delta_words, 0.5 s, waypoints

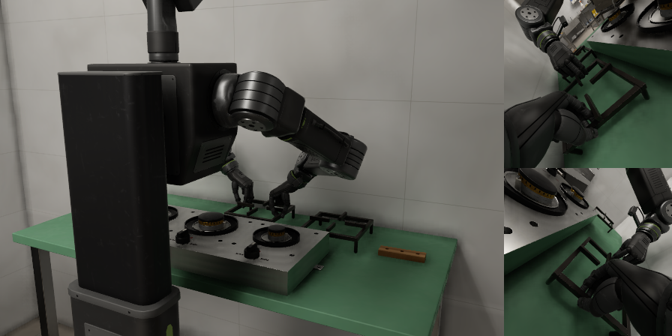R 83 475 1408, 0 100 0, -88 0 48, 5, tips 13 30 104, 19 48 105, 5 48 105, -9 34 54, -18 33 49. L -39 475 1527, 0 100 0, -88 0 48, 5, tips 13 -32 105, 21 -49 106, 5 -49 105, -8 -34 53, -17 -33 48. Base. Camera 521, 0 22 97, 100 1 0

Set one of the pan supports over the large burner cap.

R left 2 up 30 near 3 close 5t502521491i498490496m500490495r500500497l500500497 L left 2 up 29 near 4 close 5t503476489i496513495m500510495r500500496l500499496 B500500500
